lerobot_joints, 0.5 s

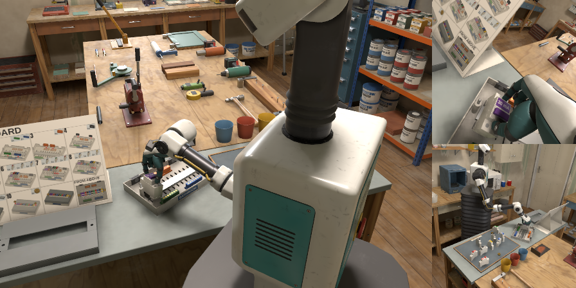R joints 21 11 88 13 -70 17, 567 -289 78, 6 20 -98, 97 -23 1, 25, tips 15 18 124, 16 73 125, 6 45 63, -10 42 56, -22 42 51. Torso joints 454. Base. Camera -123 424 812, 44 -72 -53, -86 -52 -1
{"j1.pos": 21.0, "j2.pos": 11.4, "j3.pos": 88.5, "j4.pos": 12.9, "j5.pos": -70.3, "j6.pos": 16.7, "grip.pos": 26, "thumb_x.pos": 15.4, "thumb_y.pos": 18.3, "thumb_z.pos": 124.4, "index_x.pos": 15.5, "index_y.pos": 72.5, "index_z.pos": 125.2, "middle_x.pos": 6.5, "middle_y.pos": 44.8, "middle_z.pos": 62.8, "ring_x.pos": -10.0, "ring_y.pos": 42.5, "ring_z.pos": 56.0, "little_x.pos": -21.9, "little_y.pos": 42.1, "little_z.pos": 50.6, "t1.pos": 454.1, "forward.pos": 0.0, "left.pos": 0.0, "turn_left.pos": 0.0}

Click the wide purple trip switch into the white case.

{"j1.pos": 21.9, "j2.pos": 7.7, "j3.pos": 87.6, "j4.pos": 4.3, "j5.pos": -71.3, "j6.pos": 14.5, "grip.pos": 10, "thumb_x.pos": 16.3, "thumb_y.pos": 38.1, "thumb_z.pos": 120.4, "index_x.pos": 17.6, "index_y.pos": 54.2, "index_z.pos": 120.4, "middle_x.pos": 6.5, "middle_y.pos": 44.9, "middle_z.pos": 62.8, "ring_x.pos": -10.1, "ring_y.pos": 42.7, "ring_z.pos": 55.8, "little_x.pos": -21.5, "little_y.pos": 42.1, "little_z.pos": 50.5, "t1.pos": 454.1, "forward.pos": 0.0, "left.pos": 0.0, "turn_left.pos": 0.0}
